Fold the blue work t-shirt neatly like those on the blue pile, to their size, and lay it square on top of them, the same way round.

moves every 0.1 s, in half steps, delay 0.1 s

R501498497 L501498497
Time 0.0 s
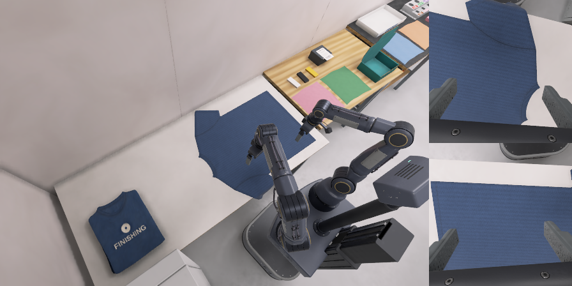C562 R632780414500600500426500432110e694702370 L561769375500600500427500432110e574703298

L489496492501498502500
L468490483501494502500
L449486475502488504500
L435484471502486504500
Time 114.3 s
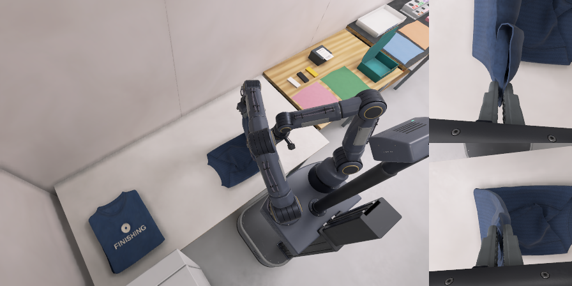C562 R583768388504600502417504444006e653676387 L552768433504600502417504444005e552696356

hold
hold
hold
hold
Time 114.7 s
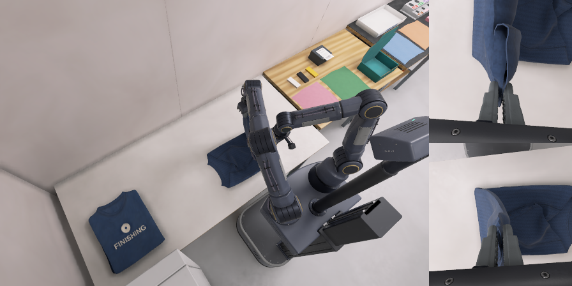C562 R583768388503600502417504444006e653677387 L552768434503600502417504444005e552696356

hold
hold
R491506491502500499500 L491504491502498499500
R480514483 L480512483504498498500
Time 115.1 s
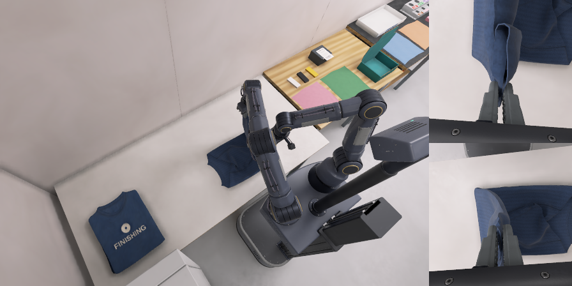C562 R583768388503600502417504444006e653677387 L552768434504600502417504444005e552696355

R473518478504498498500 L470516477504498498500
R470518477504498495500 L470518477503500496500
R470522477504500495500 L470520477503500496500
R467524476503500496500 L470524477504500495500
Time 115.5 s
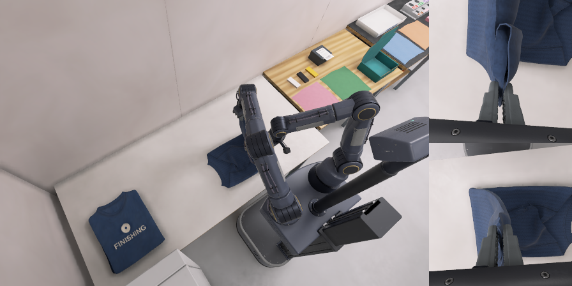C562 R578771385506600504418507443006e645678386 L547771430505600504418506443005e549695352

R467526476503500496500 L469528476504500495500
R466530475504500495500 L466530475503500494500
R467534476504500495500 L466532475503500494500
R467538476504500495500 L466538475503500494500
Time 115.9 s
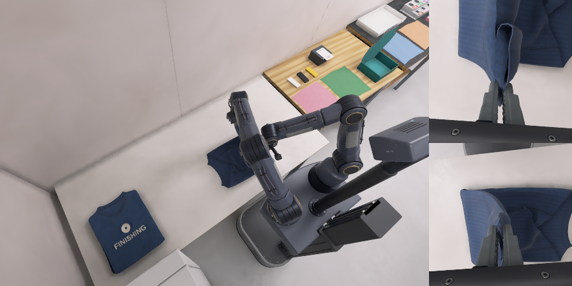C562 R571777380509599506418511444006e634681383 L540777426509599506418511444005e544695348

R469540476504500495500 L469540476504500495500
R469544476505500493500 L467544476506500495500
R467544476505500493500 L470544477505500493500
R467546476504500495500 L470546477505500493500
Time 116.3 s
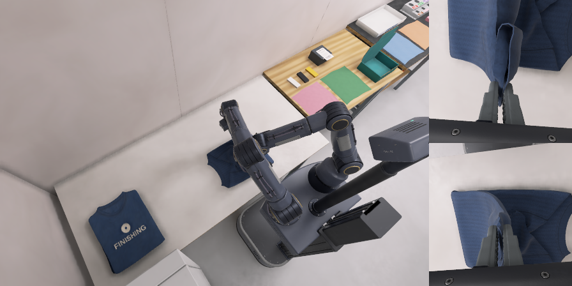C562 R563786375514599509419517444006e622687379 L532786421513599509419516444005e538697344

R470548477504500495500 L470546477505500493500
R472550476505500493500 L470548477506500495500
R471550479505500493500 L470548477504500495500
R471550479506500495500 L471550479503500494500
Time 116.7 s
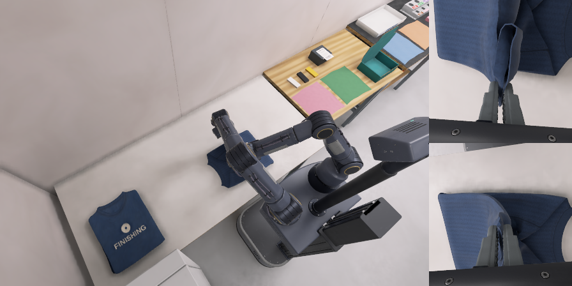C562 R556796371519597513420522445006e611696374 L525796417519597513420523445005e532701342

R474550480506500495500 L474550480505500493500
R476550481505500493500 L475550482505500493500
R477550483505500493500 L476548481505500493500
R478548484505500493500 L477548483505500493500
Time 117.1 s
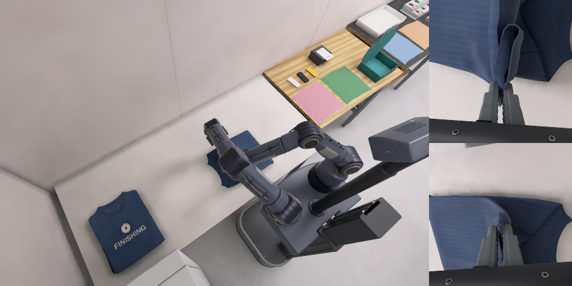C562 R550806367524596516421529446006e601707369 L519807412523596516421528446005e525708340

R478546484506500495500 L481546485507500492500
R482546487504500495500 L482546487507498492500
R485546488503500494500 L485544488506498495500
R488542490503500494500 L487542489504500495500
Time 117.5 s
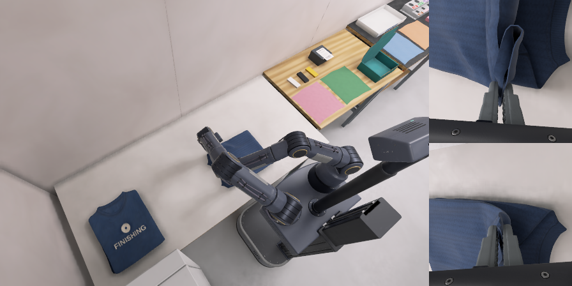C562 R545817364528594520423535447006e593719364 L514817409529594520423535447005e519715338

R491538491504498495500 L491536491503500496500
R492536493504498498500 L492534493503500496500
R495534494503500496500 L495532494503500496500
R495526496 L495528496503500496500
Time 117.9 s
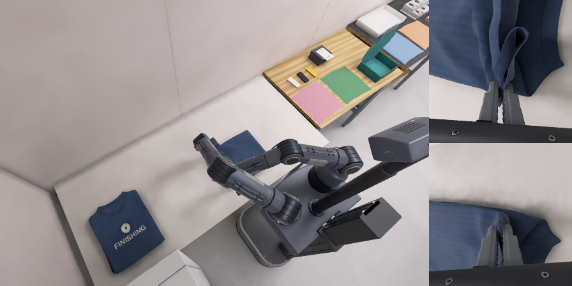C562 R542825362532592522424539448006e589729361 L512825407532592522424539448005e515722337

R499516498502500499500 L498518496
R502504499500500500505
hold
R502498499500500500500
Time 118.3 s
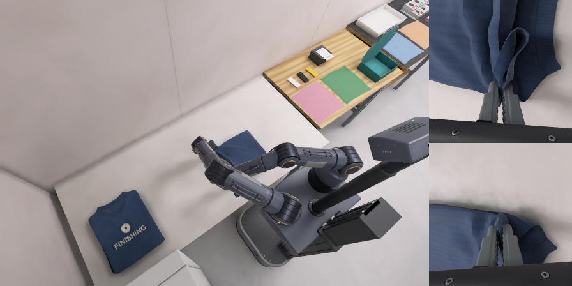C562 R542829361534591523425541448006e588734360 L510829407534591523425541448005e513725337

hold
hold
R504498500
hold
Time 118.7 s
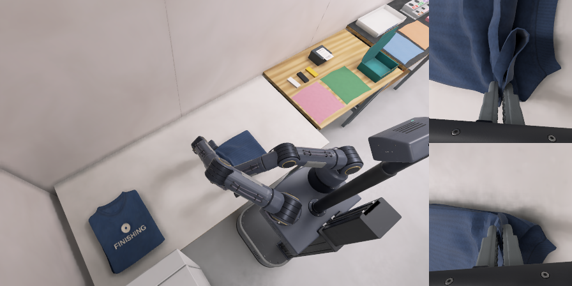C562 R541829361534591523425541448006e588734360 L510829407534591523425541448005e513725337

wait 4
R503498501 L505498502
hold
hold
hold
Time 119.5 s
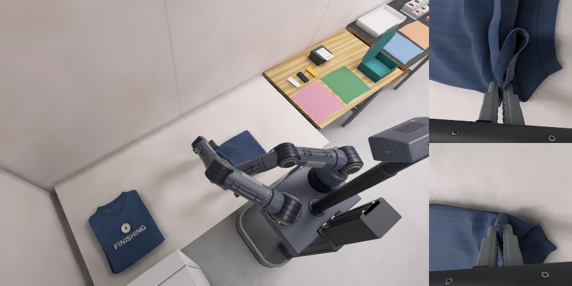C562 R542829361534591523425541448006e588734360 L511829407534591523425541448005e514725337

hold
R502504499 L502502499
R499508498 L499508498
R498510496499500503500 L498510496499500503500
R498510496 L499510498
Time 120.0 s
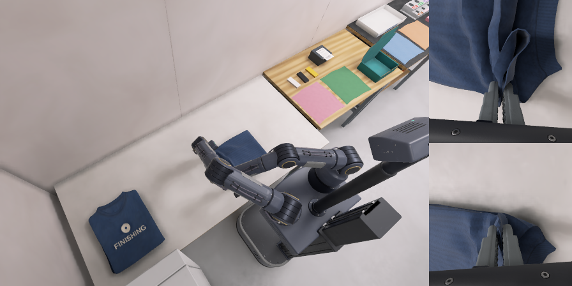C562 R541830361533591523425541448006e587735360 L510831407534591523425541448005e513726338

R501506497499500503500 L502504499499500503500
hold
hold
R504498500500500500520 L503498501500500500521
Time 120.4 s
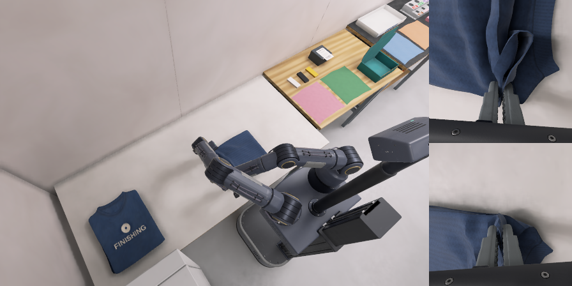C562 R541832361532592522424539448006e587735360 L510832407532592522424539448005e513726338

hold
hold
hold
hold
hold
